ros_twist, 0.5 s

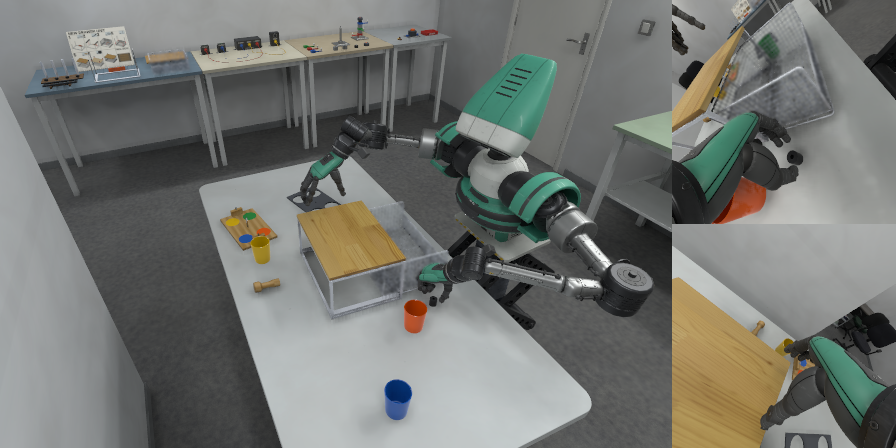R 583 -133 228, 0 0 -100, 100 0 0, 96, tips 15 -12 123, 21 106 124, 4 106 125, -13 107 122, -28 104 102. L 389 201 42, 0 -1 -100, -29 96 -1, 38, tips 15 -21 125, 24 -73 126, 6 -74 125, -10 -40 66, -21 -39 60. Base. Camera 976 899 930, -31 -75 -59, -92 39 -2

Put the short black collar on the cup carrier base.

right_twist: {linear: {x: 0.000, y: 0.000, z: 0.000}, angular: {x: 0.00, y: 0.00, z: 0.00}}
right_gripper: {position: 0.096}
right_thumb: {thumb_x: 0.000, thumb_y: 0.000, thumb_z: 0.000}
right_index: {index_x: 0.000, index_y: 0.000, index_z: 0.000}
right_middle: {middle_x: 0.000, middle_y: 0.000, middle_z: 0.000}
right_ring: {ring_x: 0.000, ring_y: 0.000, ring_z: 0.000}
right_little: {little_x: 0.000, little_y: 0.000, little_z: 0.000}
left_twist: {linear: {x: 0.002, y: 0.000, z: -0.036}, angular: {x: 0.00, y: 0.00, z: 0.00}}
left_gripper: {position: 0.038}
left_thumb: {thumb_x: 0.000, thumb_y: 0.000, thumb_z: 0.000}
left_index: {index_x: 0.000, index_y: 0.000, index_z: 0.000}
left_middle: {middle_x: 0.000, middle_y: 0.000, middle_z: 0.000}
left_ring: {ring_x: 0.000, ring_y: 0.000, ring_z: 0.000}
left_little: {little_x: 0.000, little_y: 0.000, little_z: 0.000}
cmd_vel: {linear: {x: 0.000, y: 0.000}, angular: {z: 0.000}}
